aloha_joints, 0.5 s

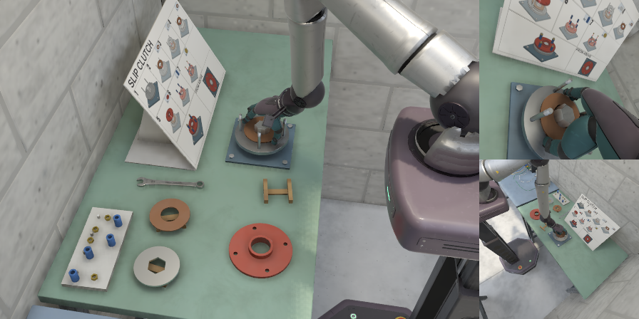R joints 32 69 -13 107 -13 -34 14, 402 -314 915, -5 -6 -100, 82 -58 -1, 89, tips 20 19 124, 23 124 115, 3 121 122, -9 33 67, -20 33 62. Torso joints 927. Base. Camera 308 679 1875, 11 -68 -73, -99 -16 0
[0.567, 1.212, -0.229, 1.872, -0.235, -0.591, 0.253, 0.92, 0.020, 0.019, 0.124, 0.023, 0.124, 0.115, 0.003, 0.121, 0.122, -0.009, 0.033, 0.067, -0.020, 0.033, 0.062, 0.927, 0.000, 0.000, 0.000]

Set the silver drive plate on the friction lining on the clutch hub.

[0.567, 1.213, -0.229, 1.873, -0.235, -0.592, 0.253, 1.00, 0.018, 0.008, 0.124, 0.023, 0.125, 0.114, 0.003, 0.129, 0.119, -0.009, 0.032, 0.068, -0.019, 0.033, 0.062, 0.927, 0.000, 0.000, 0.000]
